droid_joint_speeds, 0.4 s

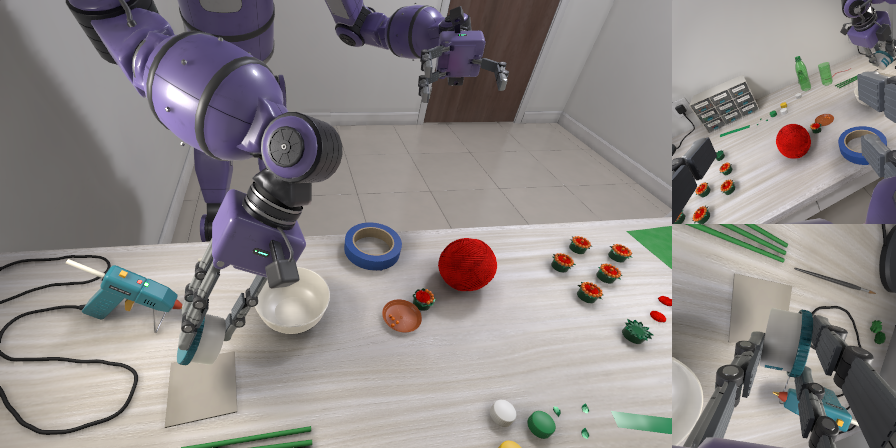R joints 95 7 -66 37 -140 94 46, 710 16 112, 23 -49 -84, 2 -86 51, 38. L joints -22 21 52 122 117 -50 107, 330 471 271, 95 -27 -16, -28 -95 -11, 128. Torso joints 469. Camera 1004 114 514, -75 14 -65, 14 99 5

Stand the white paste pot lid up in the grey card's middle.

[-0.02, -0.02, -0.28, -0.09, -0.11, -0.21, -0.57, 0.78, 0.00, 0.00, 0.00, 0.00, 0.00, 0.00, 0.00, 0.00, 0.000]
